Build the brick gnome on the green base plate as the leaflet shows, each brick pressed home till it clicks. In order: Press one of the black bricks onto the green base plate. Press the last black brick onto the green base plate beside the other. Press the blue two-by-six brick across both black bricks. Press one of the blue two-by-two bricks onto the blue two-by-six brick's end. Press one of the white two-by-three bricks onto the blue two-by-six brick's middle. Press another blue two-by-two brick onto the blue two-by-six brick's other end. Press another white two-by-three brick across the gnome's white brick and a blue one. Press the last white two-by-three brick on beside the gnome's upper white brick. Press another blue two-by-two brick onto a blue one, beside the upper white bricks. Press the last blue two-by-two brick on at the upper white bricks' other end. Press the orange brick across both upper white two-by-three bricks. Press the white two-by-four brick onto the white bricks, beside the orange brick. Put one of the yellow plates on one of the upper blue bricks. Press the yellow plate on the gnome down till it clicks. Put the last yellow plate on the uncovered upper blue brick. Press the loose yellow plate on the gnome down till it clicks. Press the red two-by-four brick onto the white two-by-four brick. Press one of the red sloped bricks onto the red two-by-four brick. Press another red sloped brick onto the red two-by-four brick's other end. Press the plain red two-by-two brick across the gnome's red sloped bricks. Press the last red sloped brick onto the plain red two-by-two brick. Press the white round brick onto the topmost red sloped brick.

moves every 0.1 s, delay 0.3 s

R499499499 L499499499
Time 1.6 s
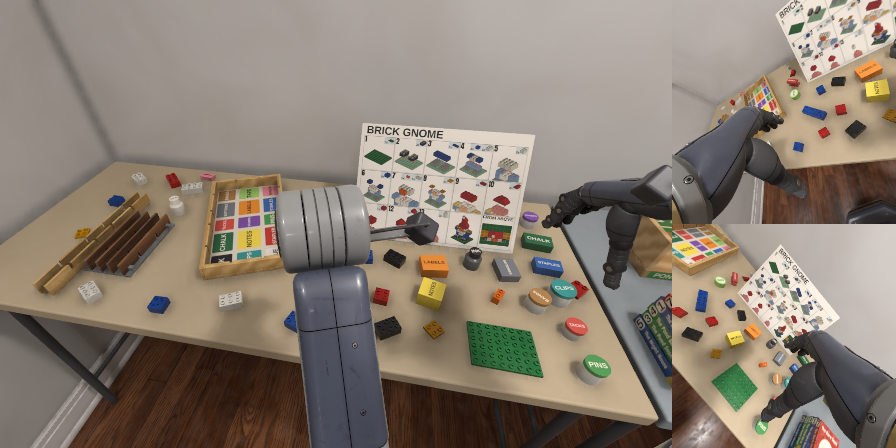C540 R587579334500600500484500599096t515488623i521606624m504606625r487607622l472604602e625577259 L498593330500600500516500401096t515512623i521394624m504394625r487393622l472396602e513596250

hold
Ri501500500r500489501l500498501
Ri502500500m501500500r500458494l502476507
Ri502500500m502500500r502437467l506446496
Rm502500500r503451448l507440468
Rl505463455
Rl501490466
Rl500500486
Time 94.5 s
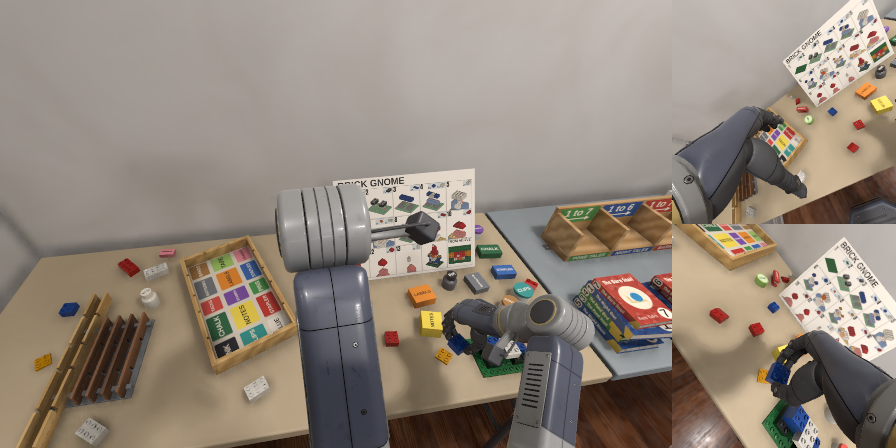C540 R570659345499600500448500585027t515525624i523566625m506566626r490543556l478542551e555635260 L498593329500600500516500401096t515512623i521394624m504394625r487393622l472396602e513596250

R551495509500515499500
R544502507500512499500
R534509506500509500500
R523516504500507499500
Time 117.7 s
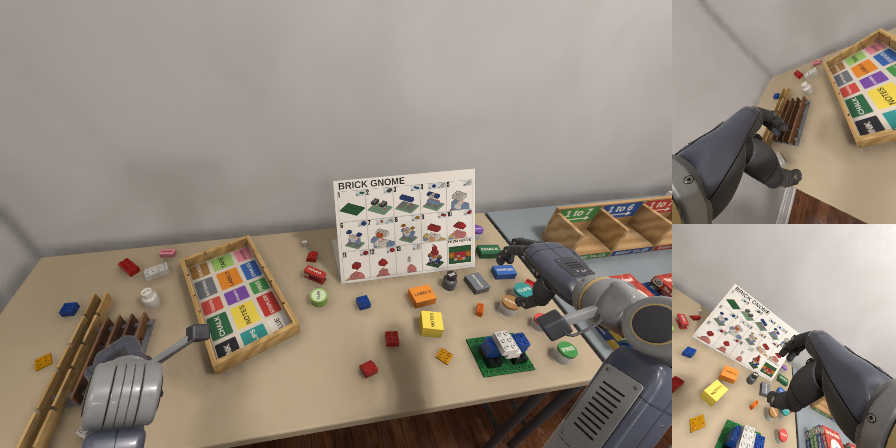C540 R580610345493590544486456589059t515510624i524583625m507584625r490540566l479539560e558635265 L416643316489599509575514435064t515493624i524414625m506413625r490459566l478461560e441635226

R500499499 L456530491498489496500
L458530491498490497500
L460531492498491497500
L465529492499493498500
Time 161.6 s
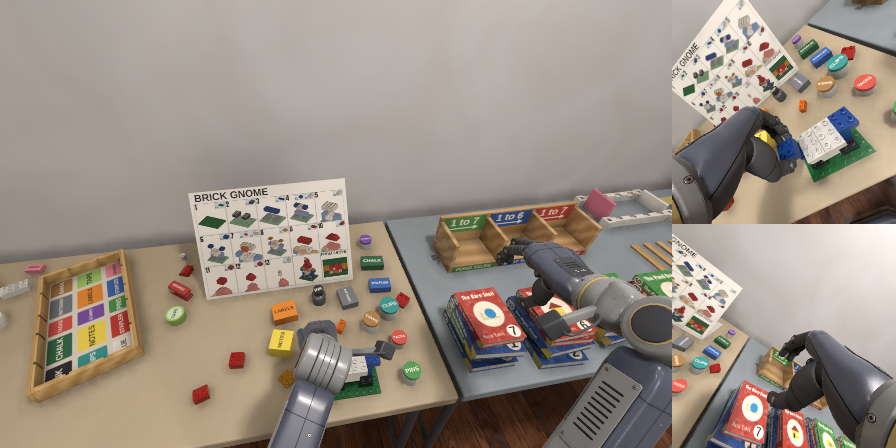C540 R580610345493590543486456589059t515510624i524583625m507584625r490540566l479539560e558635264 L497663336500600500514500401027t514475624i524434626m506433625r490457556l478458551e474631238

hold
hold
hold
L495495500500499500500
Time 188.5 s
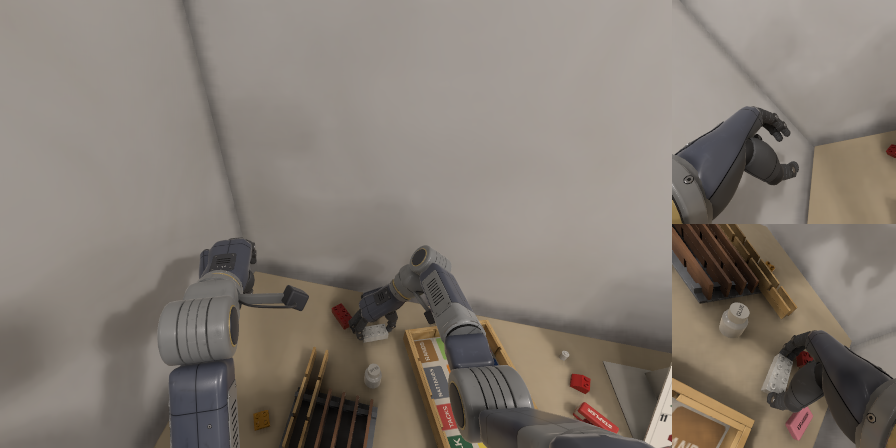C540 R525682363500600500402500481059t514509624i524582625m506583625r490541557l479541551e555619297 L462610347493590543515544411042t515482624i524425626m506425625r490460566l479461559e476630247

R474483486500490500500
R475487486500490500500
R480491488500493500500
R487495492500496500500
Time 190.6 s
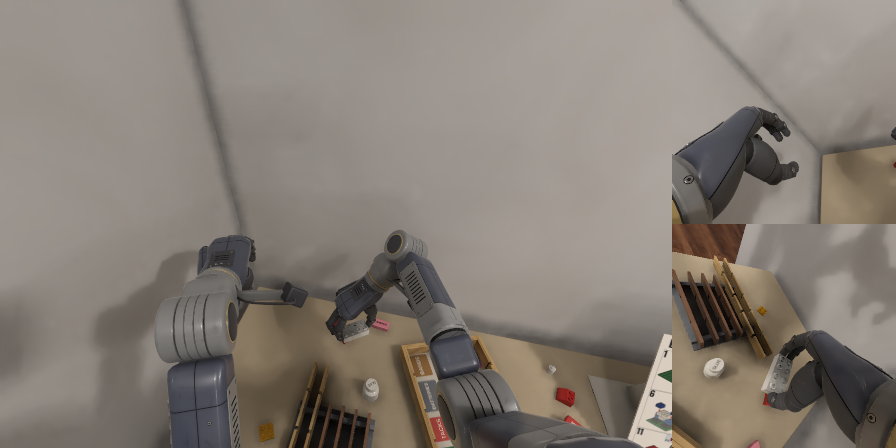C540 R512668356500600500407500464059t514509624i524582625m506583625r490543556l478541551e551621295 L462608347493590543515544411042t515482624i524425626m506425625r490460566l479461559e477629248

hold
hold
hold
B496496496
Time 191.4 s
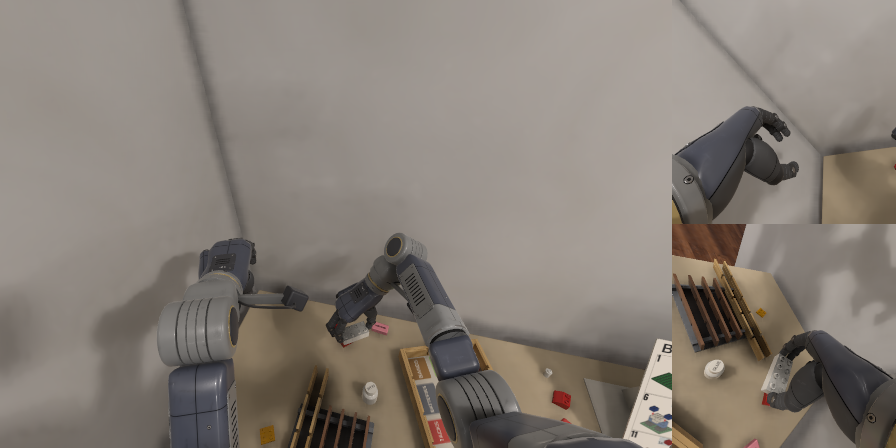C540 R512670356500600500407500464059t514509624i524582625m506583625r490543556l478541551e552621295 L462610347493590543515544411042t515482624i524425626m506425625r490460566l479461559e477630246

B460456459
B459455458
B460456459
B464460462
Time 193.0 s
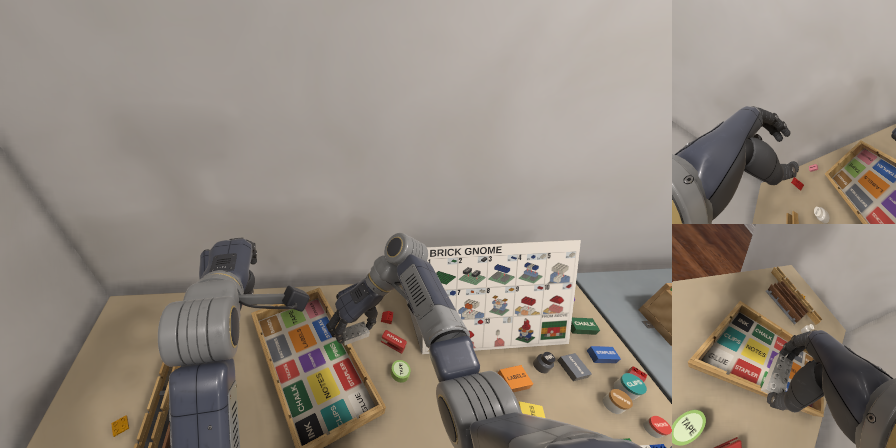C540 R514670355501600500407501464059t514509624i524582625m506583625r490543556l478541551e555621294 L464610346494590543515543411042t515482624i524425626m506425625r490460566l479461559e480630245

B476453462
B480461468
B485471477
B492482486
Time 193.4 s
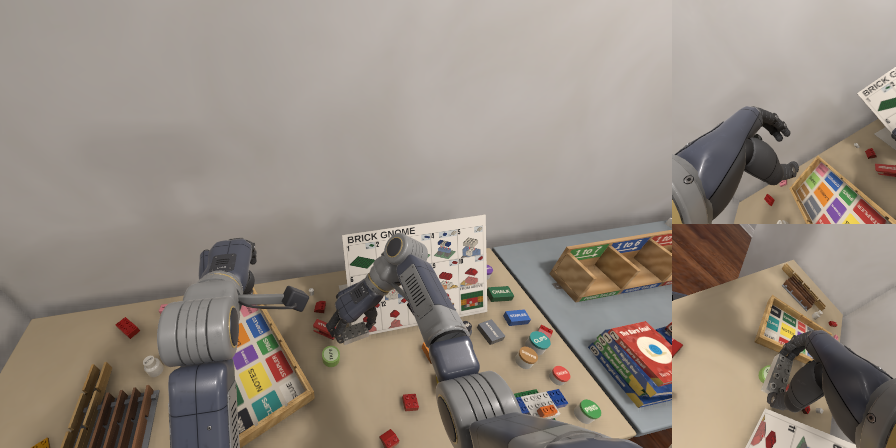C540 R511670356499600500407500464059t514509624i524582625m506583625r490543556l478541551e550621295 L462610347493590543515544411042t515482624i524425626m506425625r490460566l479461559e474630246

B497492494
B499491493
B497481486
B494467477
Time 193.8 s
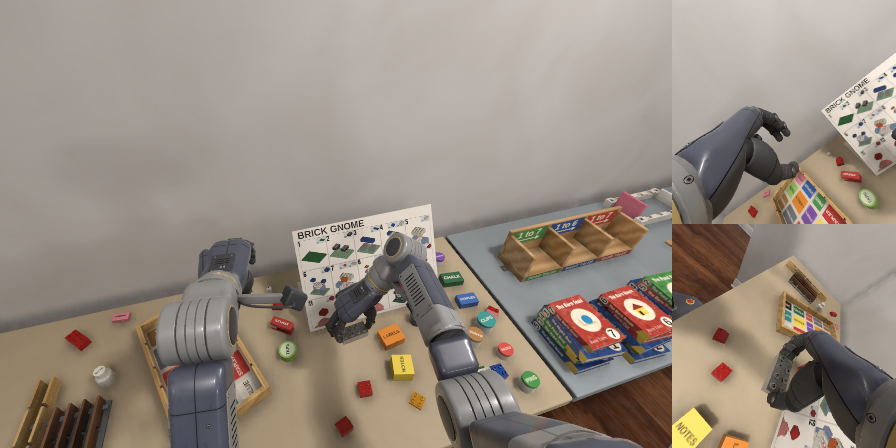C540 R510670357499600500407499464059t514509624i524582625m506583625r490543556l478541551e548621296 L461610347493590543515544411042t515482624i524425626m506425625r490460566l479461559e473630247

B491456469
B490448463
B489444460
B488443459
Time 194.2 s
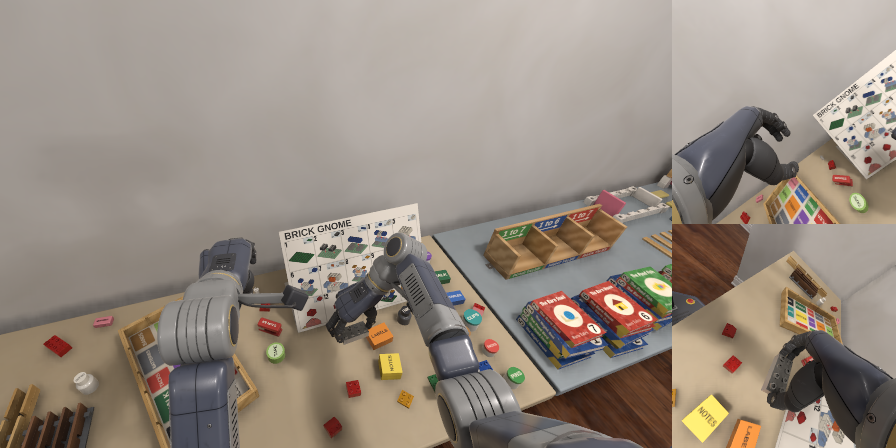C540 R514670356501600500407501464059t514509624i524582625m506583625r490543556l478541551e556621295 L463611347494590543515543411042t515482624i524425626m506425625r490460566l479461559e481630246

B488445460
B490450464
B492457469
B494467475
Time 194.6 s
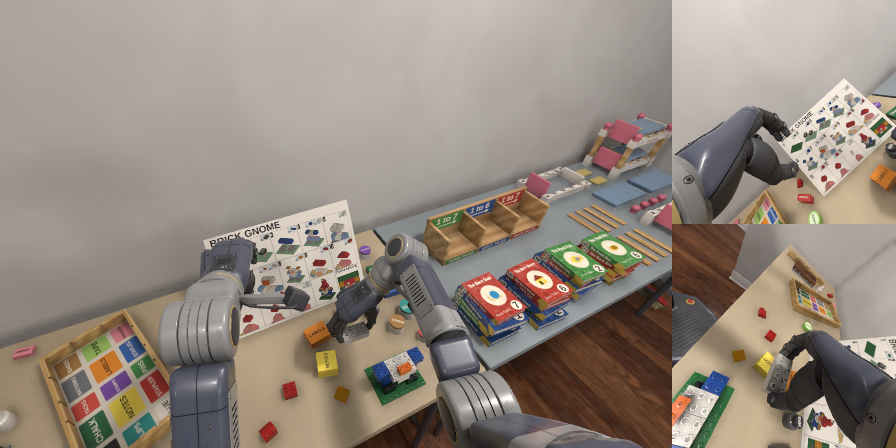C540 R511670356499600500407500464059t514509624i524582625m506583625r490543556l478541551e550621295 L462610347493590543515544411042t515482624i524425626m506425625r490460566l479461559e475630246

B496478484
B498491493
hold
hold
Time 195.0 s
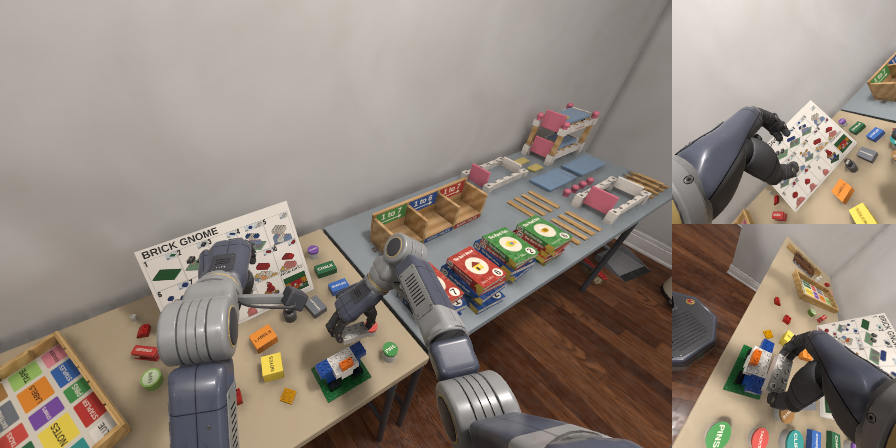C540 R511670356499600500407499464059t514509624i524582625m506583625r490543556l478541551e549621295 L461610347493590543515544411042t515482624i524425626m506425625r490460566l479461559e474630247

R498499499500500499500
hold
hold
hold
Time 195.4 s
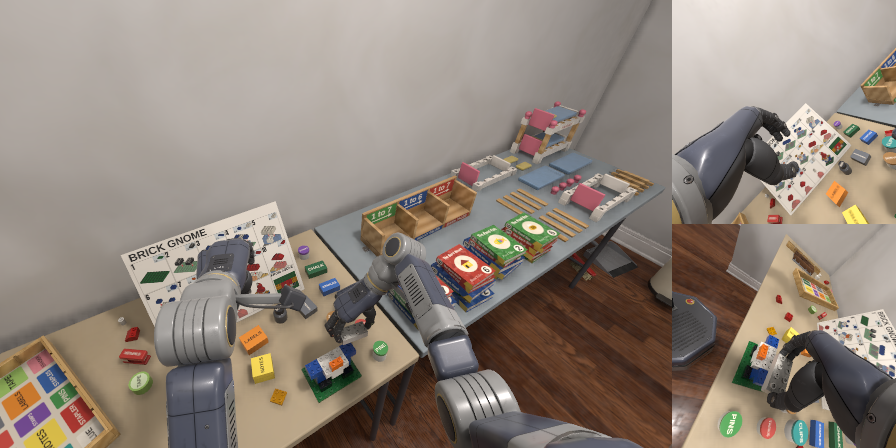C540 R511670356500600500407500464059t514509624i524582625m506583625r490543556l478541551e551621295 L461610347493590543515544411042t515482624i524425626m506425625r490460566l479461559e476630247

hold
hold
hold
R490501496500496500500
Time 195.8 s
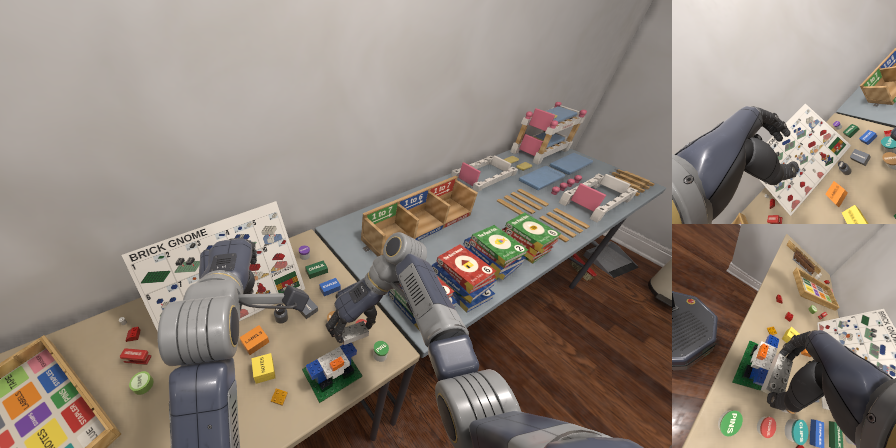C540 R511670356500600500407500464059t514509624i524582625m506583625r490543556l478541551e550621295 L462610347493590543515544411042t515482624i524425626m506425625r490460566l479461559e475630246

R482503492500492500500
R475506488500490500500
R473509485500489500500
R479512488500492500500
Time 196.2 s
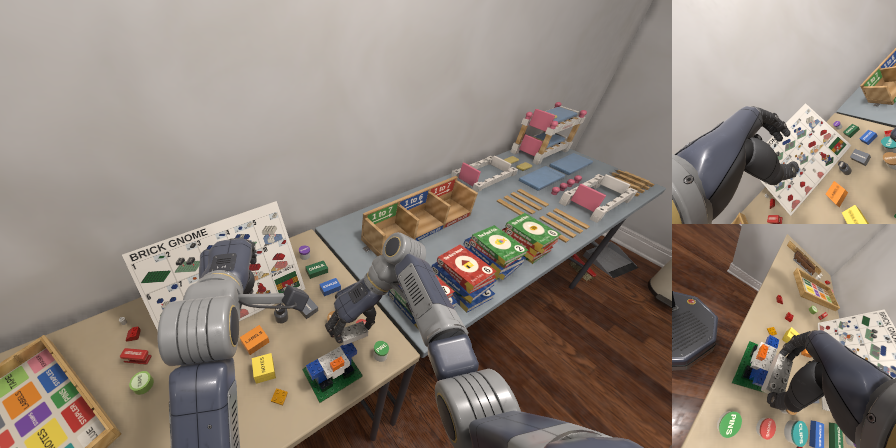C540 R510670356500600500407500462059t514509624i524582625m506583625r490543556l478541551e550621296 L462610347493590543515544411042t515482624i524425626m506425625r490460566l479461559e476630247

R488513493500496500500
R495510496
R499505498
R501502499
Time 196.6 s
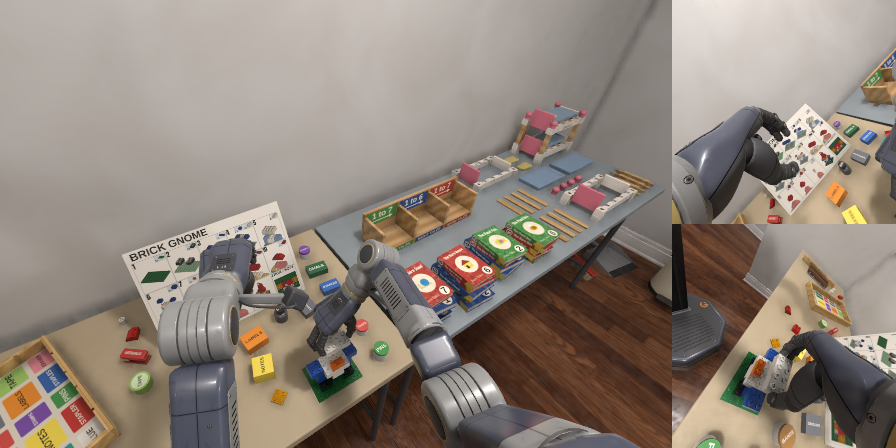C540 R500675351501600500414500449059t514509624i524582625m506583625r490543556l478541551e546620296 L462610347493590543515544411042t515482624i524425626m506425625r490460566l479461559e476630247

hold
hold
hold
hold
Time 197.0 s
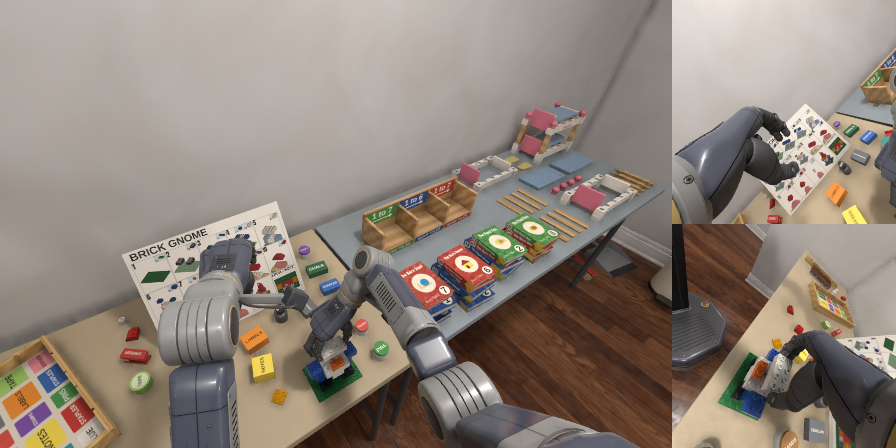C540 R499678350500600500414500448059t514509624i524582625m506583625r490543556l478541551e545620296 L462610347493590543515544411042t515482624i524425626m506425625r490460566l479461559e476630247

R499505499
R498510499499500501500
R499512498
R500511497500501500500
R500508497
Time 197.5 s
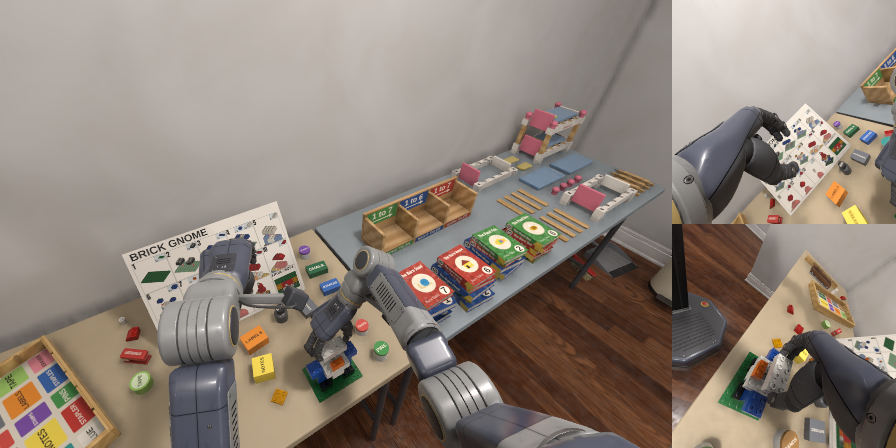C540 R499679350500600500414500448059t514509624i524582625m506583625r490543556l478541551e545620297 L462610347493590543515544411042t515482624i524425626m506425625r490460566l479461559e476630247

R500504498
R500502499
R500502499
hold
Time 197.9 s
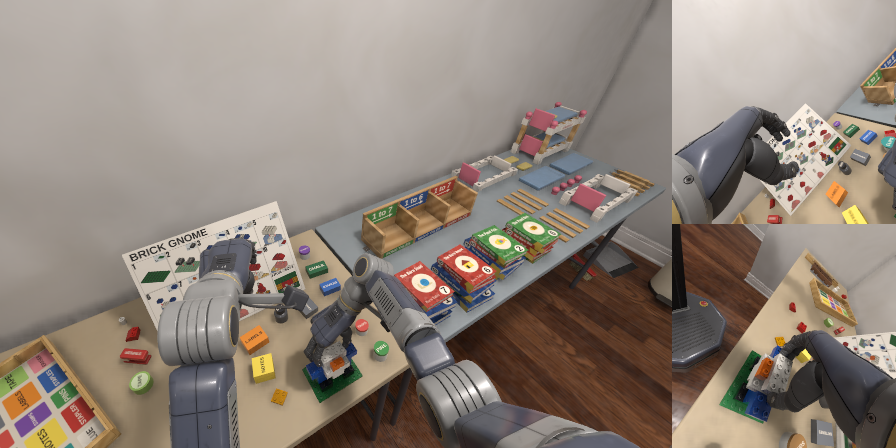C540 R499684350500600499414499449059t514509624i524582625m506583625r490543556l478541551e545619297 L462610347493590543515544411042t515482624i524425626m506425625r490460566l479461559e476630246

hold
hold
R500504499t501529495i499485498m499487498l500500501
R500506498t502541490i499479497m499481496
R501507498t502542489i499479496
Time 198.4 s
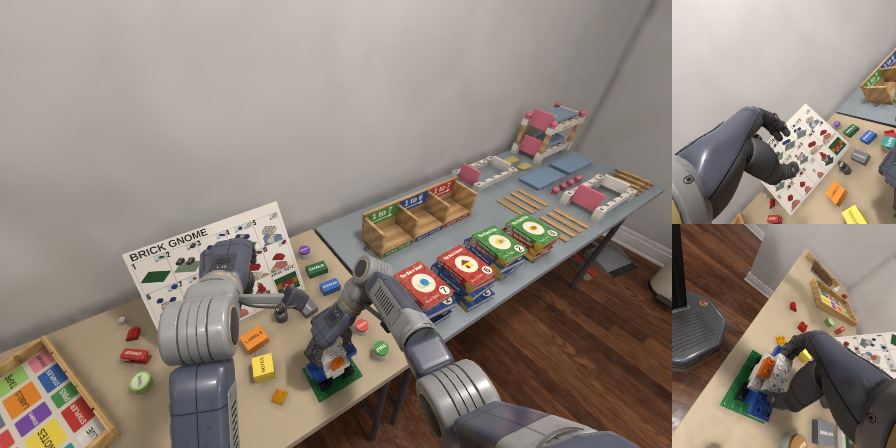C540 R499684350500600499414499449059t515509624i524582625m507583625r490543556l478541551e544619297 L462610347493590543515544411042t515482624i524425626m506425625r490460566l479461559e476630247

R501510497t503543489i498477496m499479496
R502513496499499499500
R503516495499499498500t504543488m499478494l500500499
R502514496
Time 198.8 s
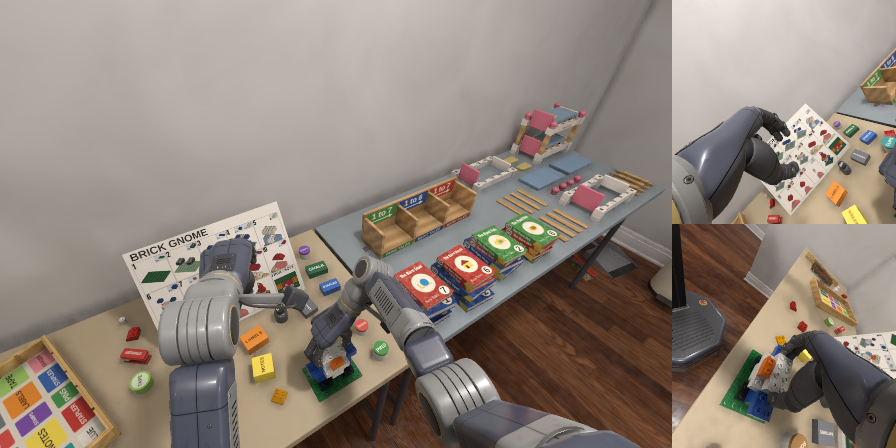C540 R499685350499600499414499449057t514510624i525582625m506582625r490543556l478542551e544619298 L462610347493590543515544411042t515482624i524425626m506425625r490460566l479461559e476630247

hold
R503513496
hold
hold
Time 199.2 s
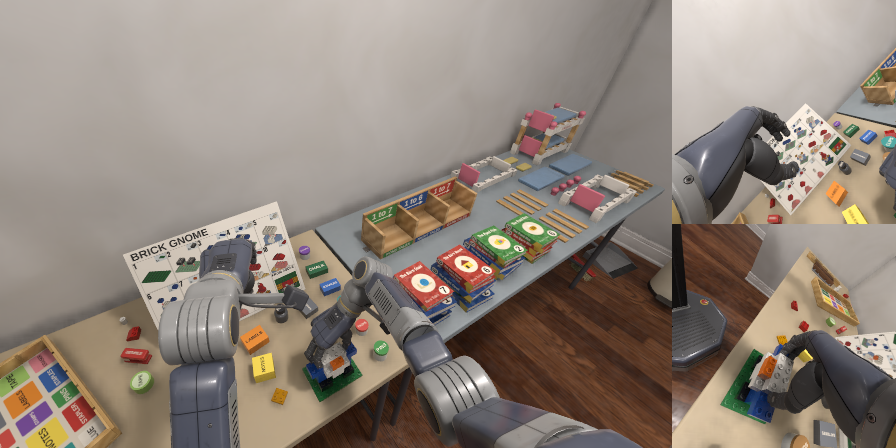C540 R499686351500600499414500449057t514509624i524581625m506581625r490543556l478542551e544618299 L462610348493590543515544411042t515482624i524425626m506425625r490460566l479461559e476630248

Lt500501500i499499500m500501500
Lt500507501i498491501m499509497
Lt500518501i496480501m499524479
Lt500525499i495475499m500529459
Lt500523498i494480497m500520460
Li495490497m501506474
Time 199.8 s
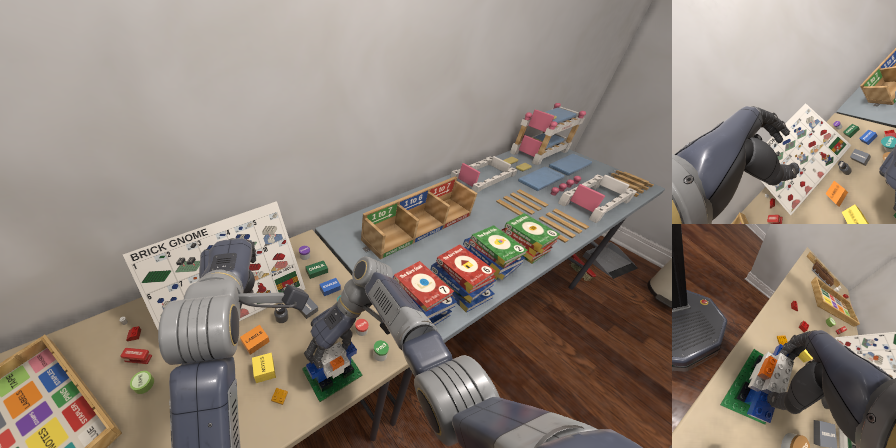C540 R499686351500600499414499449057t514509624i524581625m506581625r490543556l478541551e544618299 L462610348493590543515544411046t515486625i523419627m506432623r490460566l479461559e476630248

Lm501500489
Lm500500495
Lm500500498
R503512496t503534494i498483498m500484497 Lt500492501i500504501
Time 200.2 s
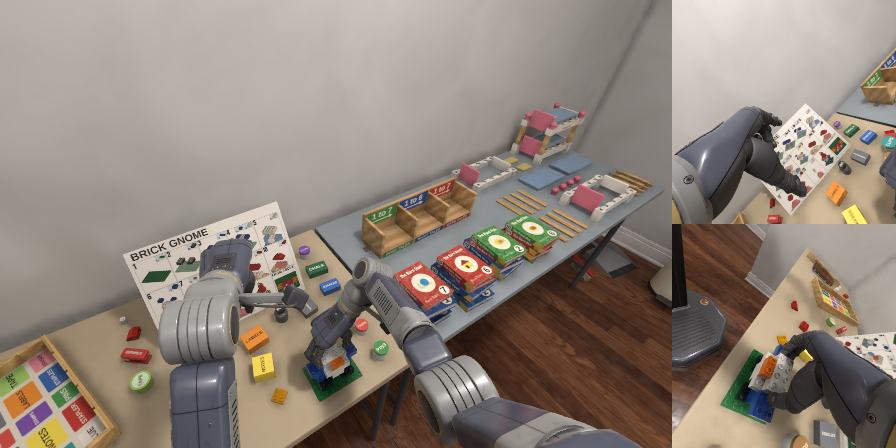C540 R499686351500600499414499448057t514509624i524581625m506581625r490543556l478541551e544618299 L462610348493590543515544411070t515511623i516396624m506457577r490460566l479461559e476630248

R502506498t501512500i499494500m500494500 Lt500485501i500512501
R500501499500500500500t500499500i500501500m500501500 Lt500485499i500512501
R500500499t500498500i500502500m500502500 Lt500488494i500508498
Rt500498500i500503500m500503500 Lt501488487i500509489
Rt500497500i500504500m500503500 Lt501490485i501512483
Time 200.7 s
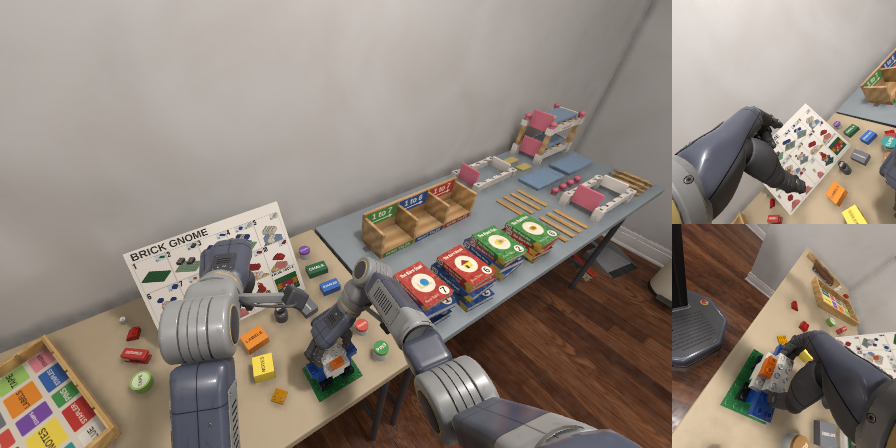C540 R499686350500600499414500449058t514509624i524582625m506582625r490543556l478541551e544618299 L462610348493590543515544411060t515504624i515402626m506456574r490460566l479461559e476630248

R500497498t500492500i500509500m500511500r500500503l501499504 L500501497t500496491i501510485
R500488498t500495500i500507500m500512500r500499504l501499503 L501512496499497500500t500496494i500502492
R501478499500501500500t500498500i500503500m500505500r500498507l501498505 L501525496498494500500t499499499i499500500
R508472498499505501500m500498500l500499503 L502538494496489499500t500491497i500507498m500500498r500500498l500499499
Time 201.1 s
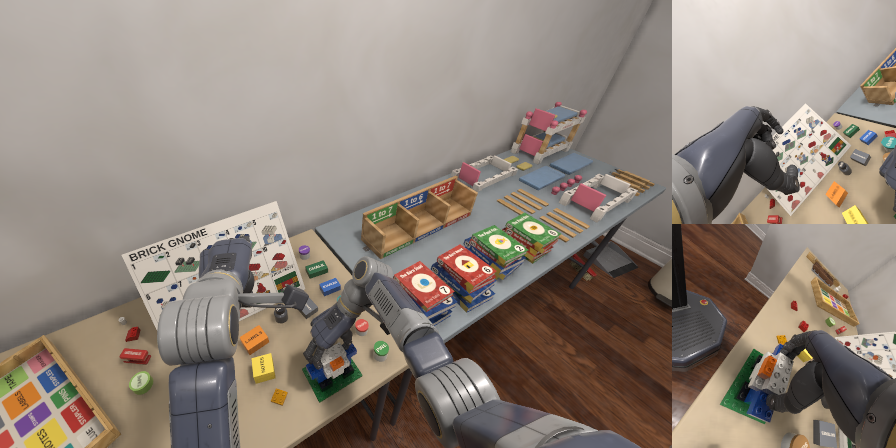C540 R499686350500600499414499449065t515505624i524585625m506585625r490543556l478541551e544619297 L462610347493590543515544411034t516486612i516419615m506456574r490460566l479461559e476630247

R515470497499510503500r500500503 L502547492494485498500t500499500i500502499m500500499r499500500l501500500
R522471496498514504500r500500502l500500502 L503549492494483498500t501492498i501508497m500500498r500500498l501500499
R525473496498517505500t500501500r500500502 L503547493494483498500t500503500i499497500m500500501r500500501l500500501
R525476496498518505500l501500502 L502545494493483497500
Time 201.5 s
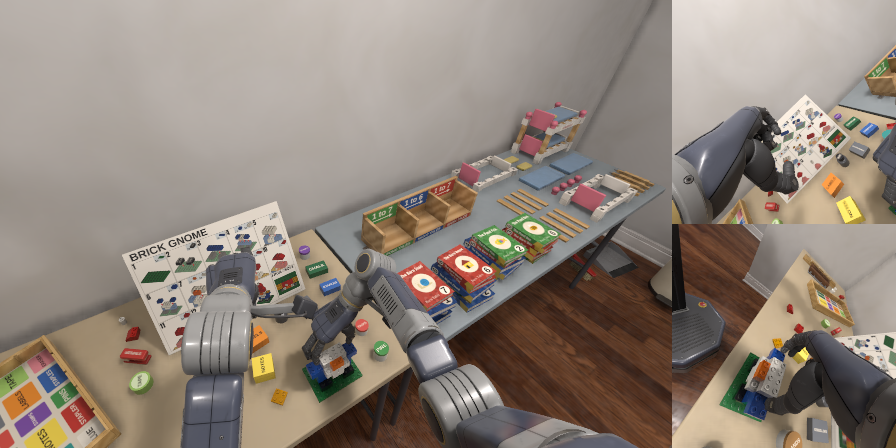C540 R500678350499600499413499451077t515501624i524592625m506594625r490541563l478539556e546621295 L463620346490591539523540412027t516482607i516424609m506456574r490460565l478461559e471632241

R524479495498518505500r500499501l501500502 L502543494493482496500e511497500
R523480496499518505500r500499501 L502541494494482496500e515496502
R522481496499518505500 L502541494495483496500e515495504
R521482495500517505500 L501541494495483495500
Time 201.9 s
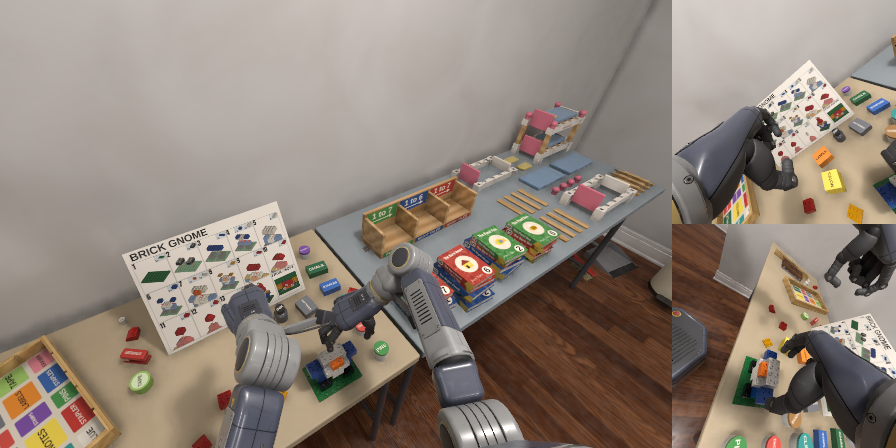C540 R510666348491600498404491474075t515502624i524591625m506592625r490541565l478539558e551627286 L463641343485595527547531417025t516481607i516425607m506456574r490460565l479461559e467634237

R521482495500517505500 L501540494495483495500
R520483496500518505500 L500541494495482495500
R520483496501518505500 L500543494496482494500
R520483495502518505500 L500545493496483494500
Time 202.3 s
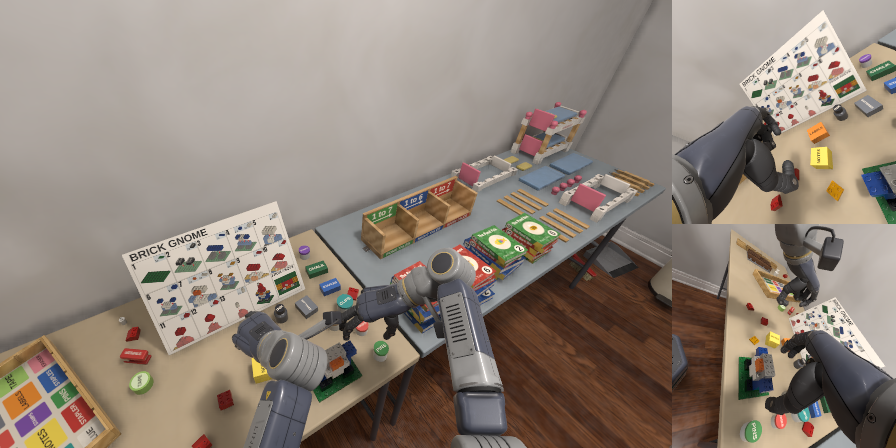C540 R519658347483599500401483501075t515502624i524591625m506592625r490540566l479539559e553631277 L464660340486598515569521430028t516482607i516424607m506456574r490460566l478461560e473632238

R520483495502518505500 L500546493496483494500
R520483495502518505500 L500547493497484494500
R520482495502517505500 L501547493498486494500
R521482495502517504500 L500540494499489496500
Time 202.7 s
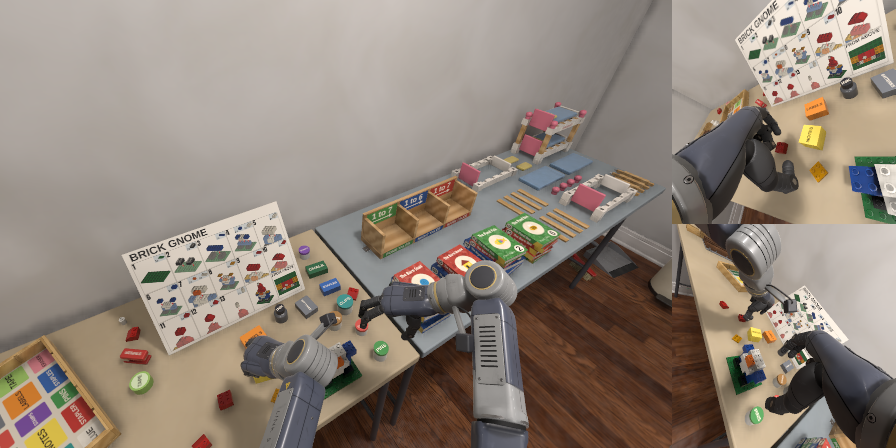C540 R528650346476597507407475527075t515502624i524591625m506592625r490540566l479539559e554634269 L465679337491600505586510450028t516482607i516424607m506456574r490460566l478461560e478629243

R522481494503518504500 L500530496500493497500e503495514
R522480494504518504500 L500518498
R523479494504518504500 L500509498
R524479494503516504500 L499504499
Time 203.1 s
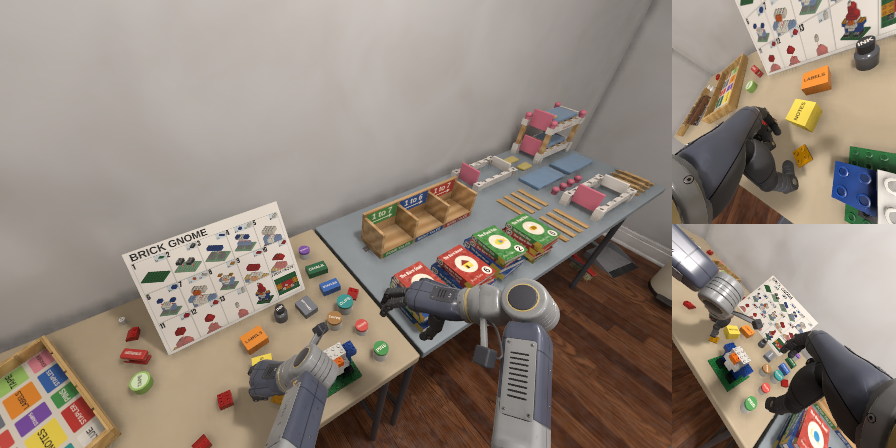C540 R538642345472595517420468550075t515502624i524591625m506592625r490540566l479539559e553635261 L465699335499600500595501469028t516482607i516424607m506456574r490460566l478461560e480627250

R523480494503515503500 L499501499
R519483495503512502500
R514487496502508501500
R507493498
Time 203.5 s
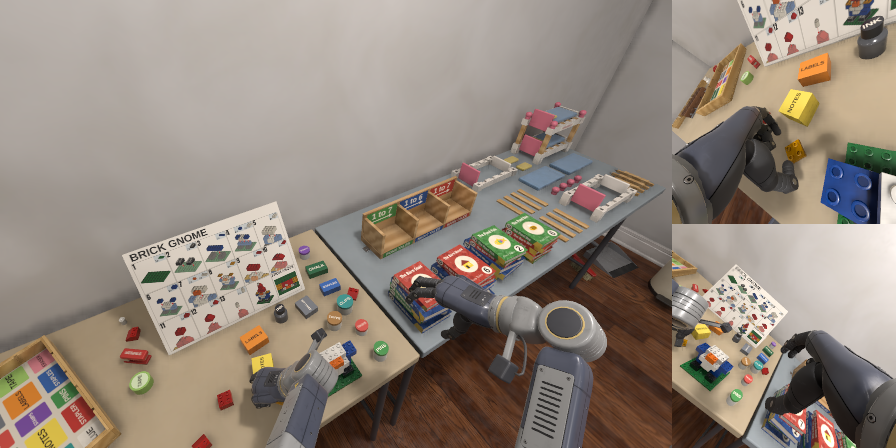C540 R548633343473592529438460567075t515502624i524591625m506592625r490540566l479539559e552636254 L466705334500600500596500472028t516482607i516424607m506456574r490460566l478461560e481626253

R502497499500501500500
hold
hold
hold
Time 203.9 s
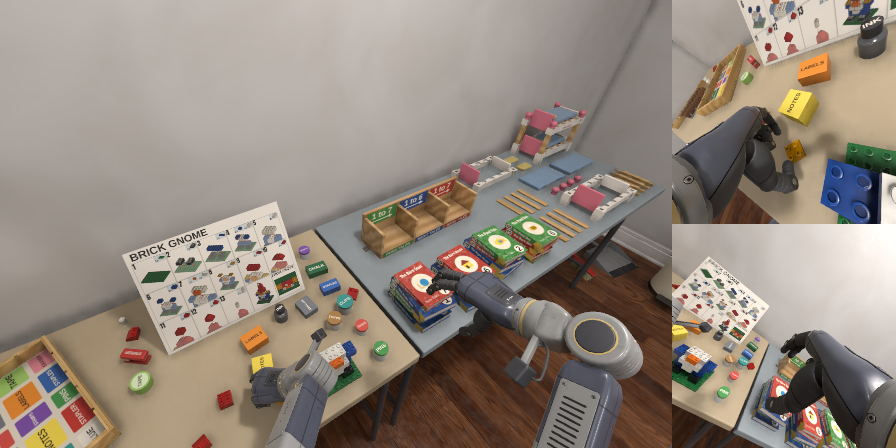C540 R555628342475590536448456573075t515502624i524591625m506592625r490540566l479539559e551636253 L466705334500600500596500472028t516482607i516424607m506456574r490460566l478461560e481626253

hold
R499500498
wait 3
L500508499499500500500
L500517499
L499518499
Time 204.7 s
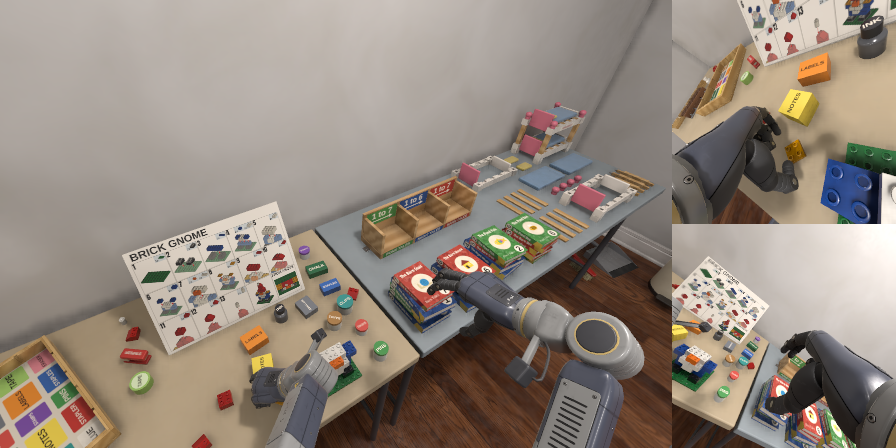C540 R555628342475590535448457573075t515502624i524591625m506592625r490540566l479539559e551636253 L466705334500600500596500472028t516482607i516424607m506456574r490460566l478461560e481626253

L499515499
L499509499
L499504499
Lt501500500i500500501
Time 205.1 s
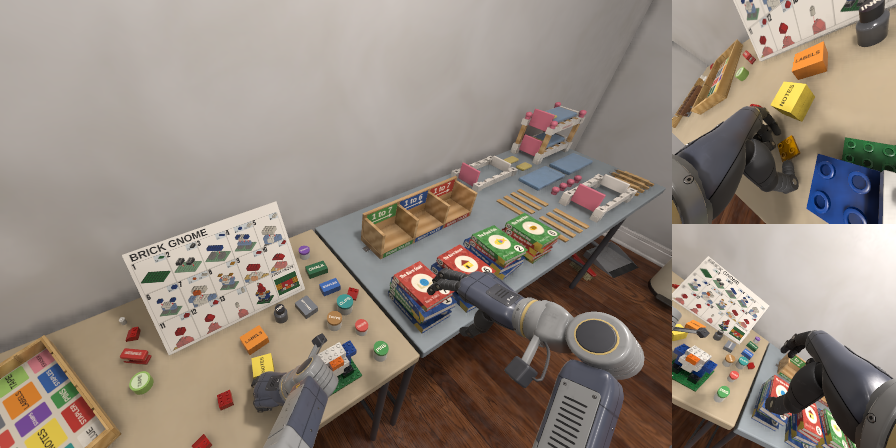C540 R555628342475590535448457573075t515502624i524591625m506592625r490540566l479539559e551636253 L466711334500600499596500472028t516482607i516424607m506456574r490460566l478461560e480625256

hold
R498500500
hold
hold
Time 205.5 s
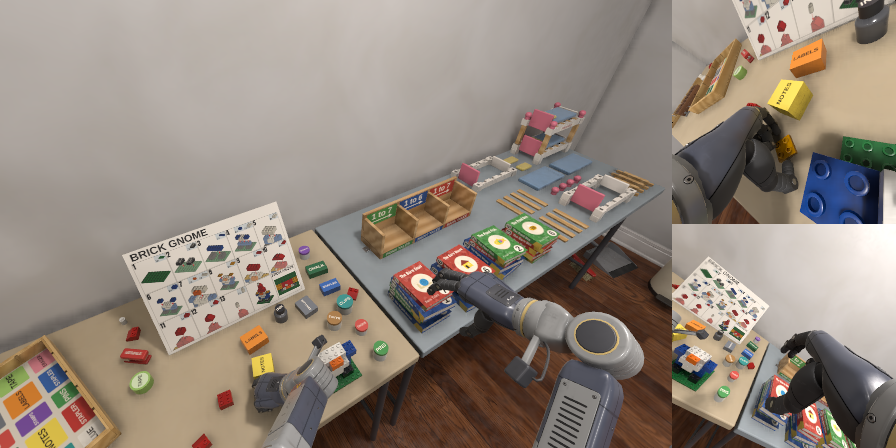C540 R555628342475590535448457573075t515502624i524591625m506592625r490540566l479539559e551636254 L466712335500600500596500472027t515482606i516424607m506456574r490460566l478461560e479625258

hold
Lt501495500i500505501
hold
L500503498
Li501505501
hold
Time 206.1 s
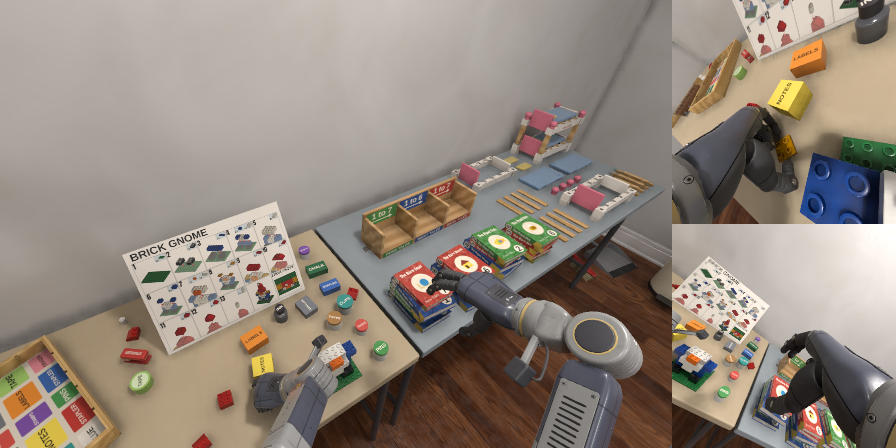C540 R555628342475590535448457573075t515502624i524591625m506592625r490540566l479539559e551636253 L465712335500600500596500472026t516482606i516424607m506456574r490460566l478461560e479625258

Li500504501
Lt500504500i500504501
Li500504501
R499499499 Li500504501
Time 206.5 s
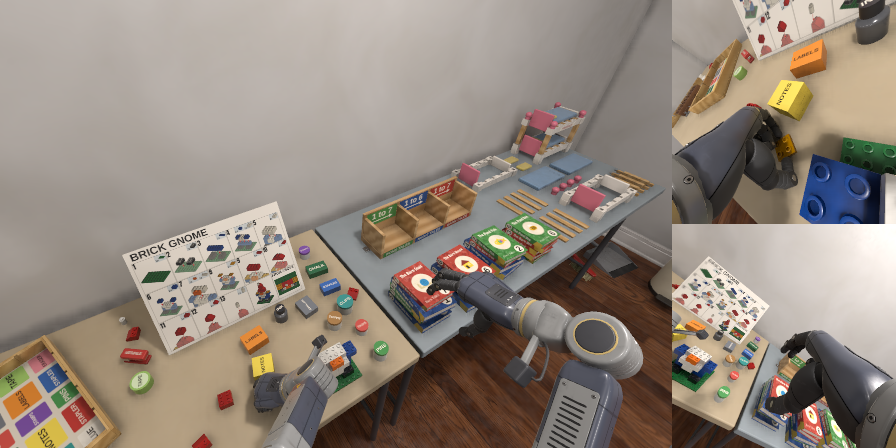C540 R555628342475590535448457573075t515502624i524591625m506592625r490540566l479539559e551636253 L466713335500600500596500472020t516478606i517430607m506456574r490460566l478461560e479625258

Li500504501
Li500504501
Li500504501
Li500500501
Lt500497500i500502499m500500499l501500499
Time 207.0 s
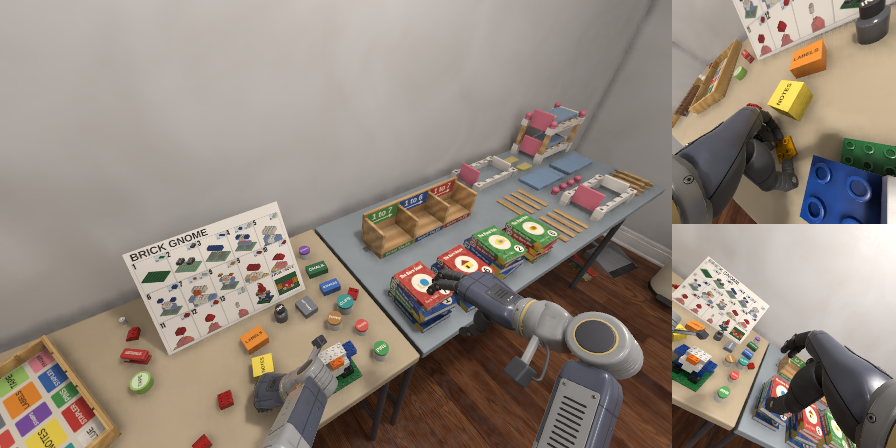C540 R555628342475590535448457573075t515502624i524591625m506592625r490540566l479539559e551636253 L465713335500600500596500472020t516481606i518435607m506456574r490460566l478461560e479625258

Lt501493499i501505498m500500497r500500497l501500497
Lt501491499i502508497
Lm500500497r500500497l501500497
Lt500493498i501511496m500500497r500500497l501500498
Li501511496m500500497l500500498
